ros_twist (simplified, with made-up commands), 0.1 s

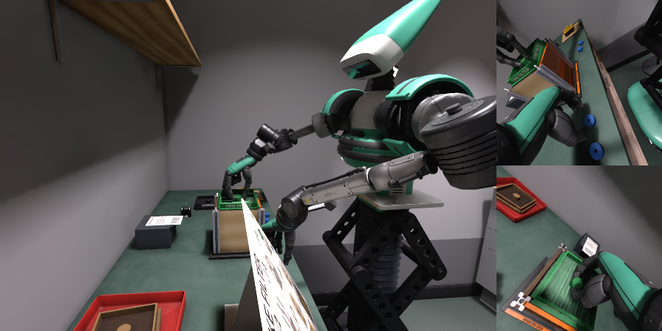R 445 -42 175, -1 -1 -100, 100 5 -1, 18, tips 15 30 124, 24 63 125, 6 64 125, -10 43 56, -22 42 51. L 333 130 55, 0 0 -100, -26 96 0, 37, tips 15 -21 124, 24 -73 125, 6 -73 125, -10 -40 66, -21 -39 60. Base. Camera 479 788 450, -8 -98 -21, -100 8 0

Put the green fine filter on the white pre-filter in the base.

right_twist: {linear: {x: -0.004, y: 0.000, z: -0.098}, angular: {x: 0.00, y: 0.00, z: 0.00}}
right_gripper: {position: 0.003}
right_thumb: {thumb_x: 0.000, thumb_y: 0.000, thumb_z: 0.000}
right_index: {index_x: 0.000, index_y: 0.000, index_z: 0.000}
right_middle: {middle_x: 0.000, middle_y: 0.000, middle_z: 0.000}
right_ring: {ring_x: 0.000, ring_y: 0.000, ring_z: 0.000}
right_little: {little_x: 0.000, little_y: 0.000, little_z: 0.000}
left_twist: {linear: {x: 0.000, y: 0.000, z: 0.000}, angular: {x: 0.00, y: 0.00, z: 0.00}}
left_gripper: {position: 0.038}
left_thumb: {thumb_x: 0.000, thumb_y: 0.000, thumb_z: 0.000}
left_index: {index_x: 0.000, index_y: 0.000, index_z: 0.000}
left_middle: {middle_x: 0.000, middle_y: 0.000, middle_z: 0.000}
left_ring: {ring_x: 0.000, ring_y: 0.000, ring_z: 0.000}
left_little: {little_x: 0.000, little_y: 0.000, little_z: 0.000}
cmd_vel: {linear: {x: 0.000, y: 0.000}, angular: {z: 0.00}}
